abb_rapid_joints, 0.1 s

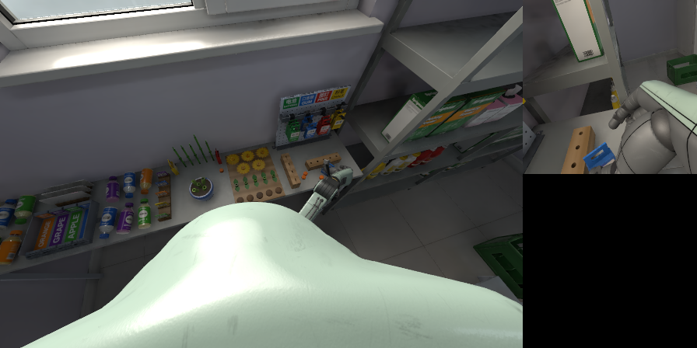R joints 49 1 104 -4 -46 70, 505 -435 942, 77 -10 -63, -15 -99 -3, 42, tips 19 14 149, 20 98 150, 7 52 89, -13 48 80. Torso joints 716. Base. Camera 96 -10 1679, 50 -7 -87, -14 -99 0
MoveAbsJ [48.6,1.1,103.8,-4.1,-46.4,69.6], vmax, fine, tool0;
g_MoveTo 41.8;
Set_thumb [19.3,14.3,148.7];
Set_index [19.6,97.9,150.2];
Set_middle [7.4,52.3,89.5];
Set_ring [-13.3,48.4,79.5];
Set_torso [715.5];
Set_base [0.0,0.0,0.0];

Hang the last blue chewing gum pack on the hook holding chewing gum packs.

MoveAbsJ [42.6,0.7,104.8,-20.4,-50.9,87.5], vmax, fine, tool0;
Set_thumb [19.6,15.1,148.7];
Set_index [19.6,98.1,150.2];
Set_ring [-13.3,48.4,79.6];
